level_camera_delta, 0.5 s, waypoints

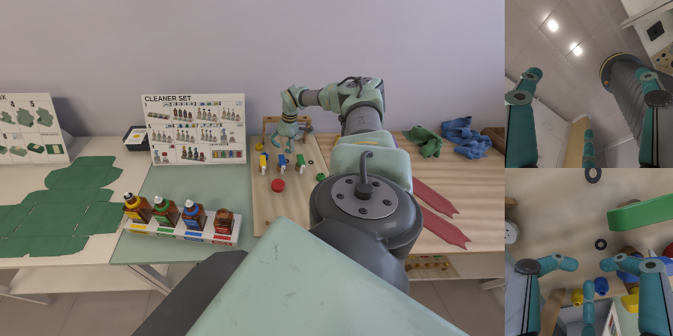R 144 593 665, 0 100 0, -68 0 -73, 35, tips 0 -25 133, 22 13 132, -22 13 132. L -485 310 -246, 0 100 0, 14 0 99, 142, tips 0 82 147, 71 -41 147, -71 -41 147. Base. Head -52 47. Camera 660, 0 74 68, 100 0 0

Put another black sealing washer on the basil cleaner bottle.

R513517473500500500501t500501500i500499500m500500500 L500500499500500500500 B500500500 E501500
